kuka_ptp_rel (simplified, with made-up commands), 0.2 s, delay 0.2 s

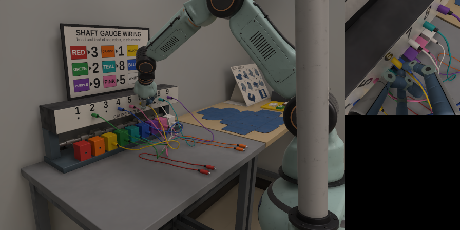R joints -7 27 92 -52 37 -143, 629 -43 1028, 47 -41 -78, -89 -23 -41, 15, tips 0 28 100, 9 2 143, -8 2 143. Torso joints 272. Base. Camera -174 737 1295, 62 -74 -27, -77 -64 1

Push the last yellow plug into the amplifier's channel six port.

PTP_REL {A1 -0.01, A2 -0.07, A3 0.09, A4 -0.04, A5 -0.01, A6 0.06}
GRIP(26.8)
SET_thumb({thumb_x 0.0, thumb_y 0.1, thumb_z 1.0})
SET_index({index_x 3.5, index_y 1.4, index_z -0.5})
SET_middle({middle_x -3.4, middle_y 1.3, middle_z -0.4})
